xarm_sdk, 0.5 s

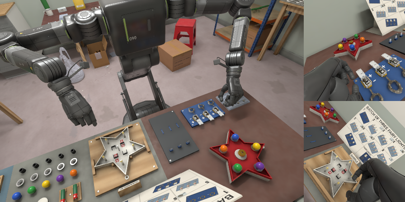R 397 -328 952, 0 0 -100, 94 34 0, 17, tips 15 24 124, 15 69 125, 7 43 74, -10 40 66, -21 39 60. L 465 260 826, 5 -38 -92, -97 20 -14, 4, tips 18 -33 107, 18 -61 108, 6 -43 74, -10 -41 66, -22 -40 60. Base. Camera 817 -205 1420, -65 20 -74, 37 93 -8
right.set_servo_cartesian([396.9, -328.0, 952.5, -179.9, -0.1, 110.1])
right.set_gripper_position(147)
right.move_thumb(15.1, 24.5, 124.4)
right.move_index(15.5, 69.0, 125.4)
right.move_middle(6.7, 43.3, 73.6)
right.move_ring(-9.5, 40.0, 66.3)
right.move_little(-21.5, 39.0, 59.5)
left.set_servo_cartesian([465.2, 260.4, 826.1, -171.6, -21.2, -104.5])
left.set_gripper_position(37)
left.move_thumb(17.6, -33.0, 106.5)
left.move_index(18.0, -61.0, 107.6)
left.move_middle(6.3, -43.2, 74.0)
left.move_ring(-9.6, -40.6, 66.3)
left.move_little(-21.7, -39.5, 59.5)
base.move(0.0, 0.0, 0.0)

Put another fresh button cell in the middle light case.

right.set_servo_cartesian([397.4, -328.6, 951.9, -179.8, -0.2, 110.1])
right.move_thumb(15.3, 24.8, 124.4)
right.move_index(15.4, 68.9, 125.3)
right.move_middle(6.7, 43.4, 73.8)
right.move_ring(-9.6, 40.0, 66.5)
right.move_little(-21.3, 39.1, 59.5)
left.set_servo_cartesian([463.8, 273.2, 822.7, -172.3, -18.2, -113.1])
left.move_thumb(17.7, -33.1, 106.6)
left.move_index(17.8, -61.1, 107.5)
left.move_middle(6.3, -43.2, 74.1)
left.move_ring(-9.6, -40.6, 66.4)
left.move_little(-21.4, -39.3, 58.7)
base.move(0.1, -0.1, 0.0)
